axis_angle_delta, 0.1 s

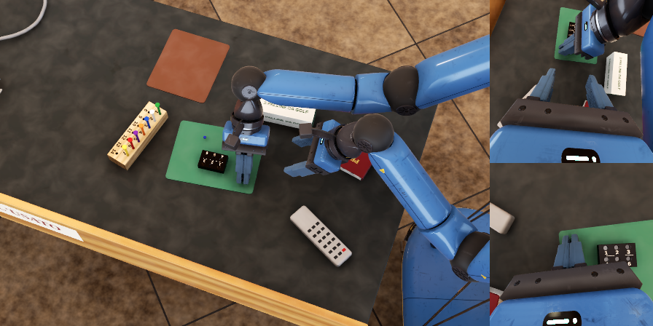R 673 -97 22, 6 57 -82, 99 -11 0, 4. L 558 -100 128, 63 -13 -77, -21 -98 -1, 60. Base. Camera 564 597 1631, 6 -41 -91, -100 -5 -4

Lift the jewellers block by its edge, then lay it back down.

right position: 0.0 0.0 0.2; gripper: 0.0
left position: 0.0 0.0 0.0
base: 0.0 0.0 0.0
